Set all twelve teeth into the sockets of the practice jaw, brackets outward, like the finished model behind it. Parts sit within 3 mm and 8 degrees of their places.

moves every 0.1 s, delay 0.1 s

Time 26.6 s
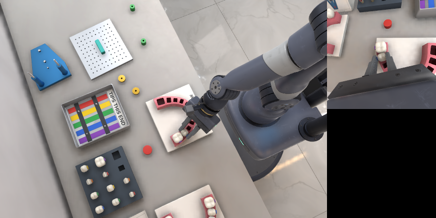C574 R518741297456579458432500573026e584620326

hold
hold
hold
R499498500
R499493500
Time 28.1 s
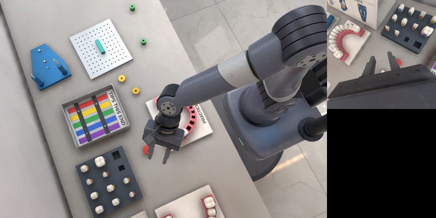C574 R491727269488580442402501521037e560625319

R459501459499473501500
R460503460499473500500
R462505462499475500500
R466506467499478501500
R471507473499482501500
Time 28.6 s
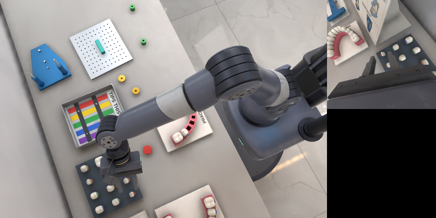C574 R470729248517580443404501473037e531644307

R478507480499486501500
R486508487499491501500
R492508492499495500500
R496507496499498500500
R499504499
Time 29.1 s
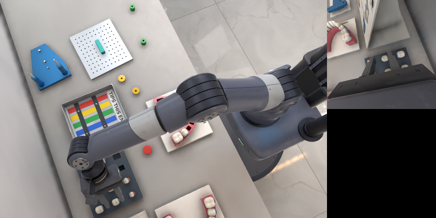C574 R463734241526580445409501458037e521656301

R500502501500500501500
hold
R501500500500500500500
R501499500
hold
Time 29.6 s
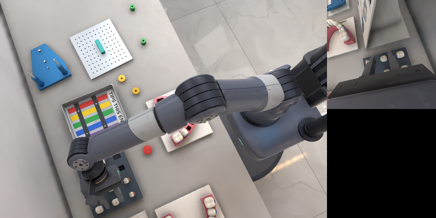C574 R463735241526580446409500458037e521657301

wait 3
R501499501
hold
R501498501
hold
R501499501
hold
R501503501
R500508501
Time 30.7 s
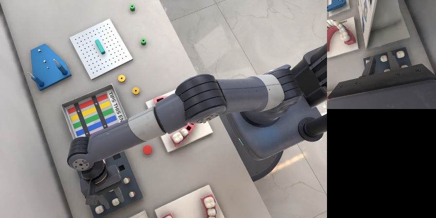C574 R463735241526580445409500458037e521657301

R500513501
R500516501
R500515501
R500511501
R501507501
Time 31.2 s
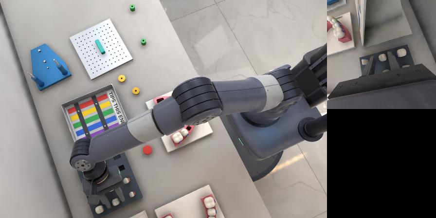C574 R462742241526580445409500458037e519660300

R501504501
hold
R501500500
R501500500500500500463
hold
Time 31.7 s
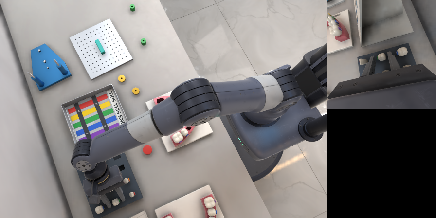C574 R463744241526580445409500458037e518660300

R500499501
hold
hold
hold
R501488501
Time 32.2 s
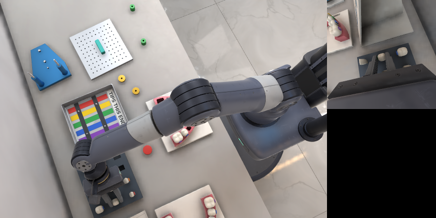C574 R462744241526580446409500458023e518661300

R502477501500501500500
R505467505500502500500
R511463510500505500500
R523466522500511500500
R534475534500517500500
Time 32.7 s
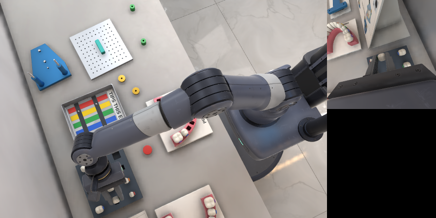C574 R468729246520580443406500467023e528647305

R539483540500520500500
R542488542500521500500
R543494542500521499500
R544496543500522499500
R543497542501521499500
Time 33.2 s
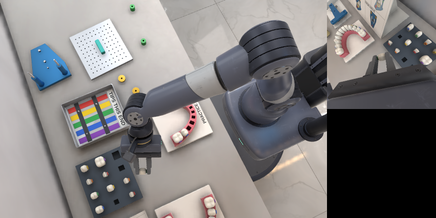C574 R490723268496579439400500506023e558626319

R543499543501521499500
R543501544501521499500
R542502543501521500500
R538503539500519500500
R532504533500516499500
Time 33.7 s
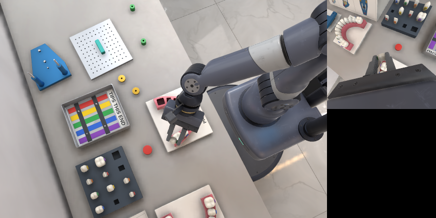C574 R512723291473579445410500544023e590620326

R527506527501513499500
R520506520501510499500
R513506515500507499500
R508506509500504500500
R503504504
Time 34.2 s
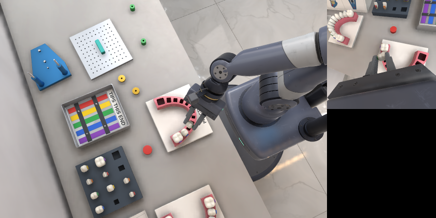C574 R522726301464580451419500559023e603621325

R500503502
R499502501
hold
R500500500
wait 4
R499500500
hold
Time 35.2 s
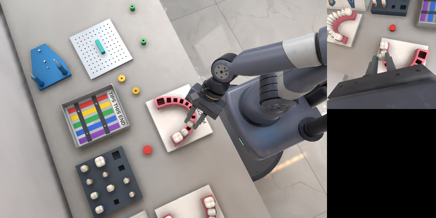C574 R522727302464580451419500559023e602621325

hold
hold
R500505500
R500510500500501500500
R500514500
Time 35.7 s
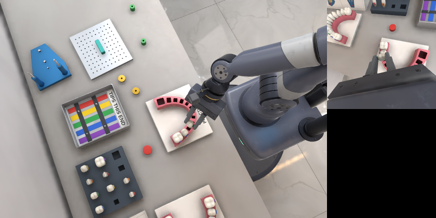C574 R522729302464580451420500559023e600621325

R500516500
R500516500
R500514500
R500513501
R500512501
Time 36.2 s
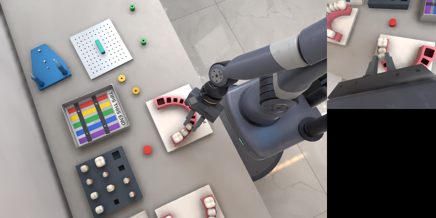C574 R522738301464580452420500560023e589620326

R500510500
R500508500
R500506501
R500503501
R499501500
